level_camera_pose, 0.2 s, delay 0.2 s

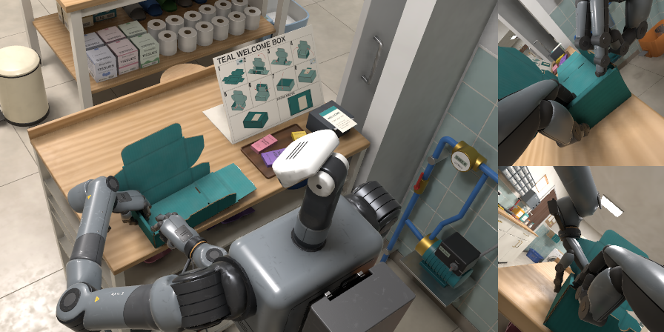R -118 1279 930, -47 70 54, -53 -71 47, 0, tips 24 44 81, 24 56 126, 6 44 75, -13 40 67. L -184 1327 995, 11 99 13, -83 16 -54, 6, tips 16 -39 122, 25 -61 125, 6 -61 124, -14 -61 121. Base. Camera 1357, 8 73 68, 99 -10 0
R471820483453570554447429547000t500500500i500500500m500500500r500500500 L454832499511599513417516446006t500500500i500500500m500500500r500500500 B500500500

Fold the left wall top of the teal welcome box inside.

R471816484456573552444432548000i498479492m500500501 L454832499512599512417517446000t501496499i500502500m500502499
